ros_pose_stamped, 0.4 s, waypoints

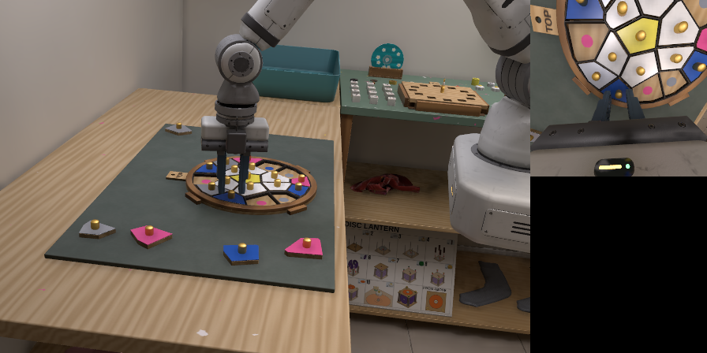R 547 233 44, 0 0 -100, -92 -40 0, 24. Camera 269 1085 447, 23 -89 -39, -96 -28 7
pose: {position: {x: 0.5472, y: 0.2328, z: 0.0439}, orientation: {x: -0.836, y: 0.548, z: -0.001, w: 0.001}}
gripper: {position: 0.0245}

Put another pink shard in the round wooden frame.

pose: {position: {x: 0.5717, y: 0.2884, z: 0.0691}, orientation: {x: -0.836, y: 0.548, z: -0.001, w: 0.001}}
gripper: {position: 0.0325}
